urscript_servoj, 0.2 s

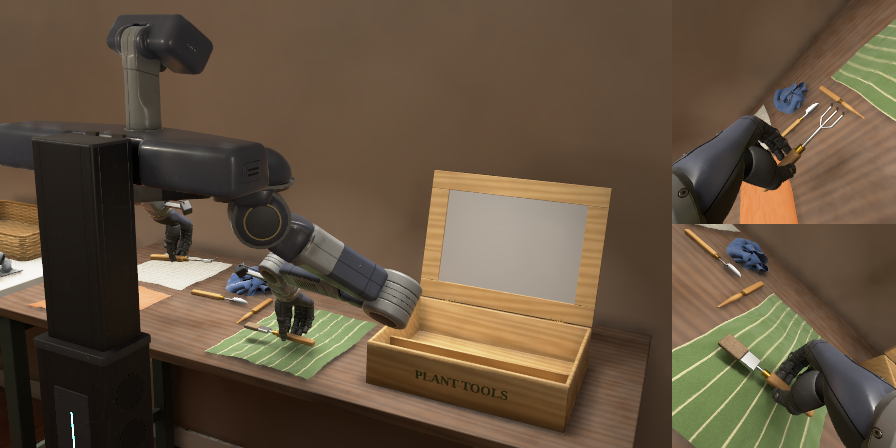R joints 50 55 -114 115 14 -71 74, 405 -76 865, -1 6 -100, 99 15 0, 12, tips 16 32 125, 22 59 125, 4 58 125, -13 55 122, -28 55 109. L joints -55 93 100 129 -49 -67 -89, 413 257 1003, 0 14 -99, -100 1 0, 12, tips 15 -33 125, 21 -60 126, 4 -58 125, -13 -54 122, -28 -56 109. Torso joints 621. Base. Camera -922 -873 1538, 86 44 -25, 46 -89 2
servoj([0.8655, 0.9526, -1.9830, 2.0075, 0.2472, -1.2341, 1.2859]) # right
rq_move(223) # right
set_thumb([0.016, 0.032, 0.125]) # right
set_index([0.022, 0.059, 0.125]) # right
set_middle([0.004, 0.058, 0.125]) # right
set_ring([-0.013, 0.055, 0.122]) # right
set_little([-0.028, 0.055, 0.109]) # right
servoj([-0.9514, 1.6221, 1.7493, 2.2535, -0.8475, -1.1677, -1.5468]) # left
rq_move(224) # left
set_thumb([0.015, -0.033, 0.125]) # left
set_index([0.021, -0.060, 0.126]) # left
set_middle([0.004, -0.058, 0.125]) # left
set_ring([-0.013, -0.054, 0.122]) # left
set_little([-0.028, -0.056, 0.109]) # left
set_torso([0.621])
set_base([0.000, 0.000, 0.0000])

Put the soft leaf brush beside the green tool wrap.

servoj([0.8892, 0.9202, -2.0342, 1.9641, 0.1939, -1.1800, 1.2984]) # right
rq_move(255) # right
set_thumb([0.014, 0.049, 0.119]) # right
set_index([0.020, 0.049, 0.122]) # right
set_middle([0.005, 0.055, 0.124]) # right
set_ring([-0.012, 0.051, 0.120]) # right
rq_move(254) # left
set_thumb([0.015, -0.050, 0.119]) # left
set_index([0.020, -0.050, 0.122]) # left
set_middle([0.005, -0.051, 0.121]) # left
set_ring([-0.012, -0.053, 0.121]) # left
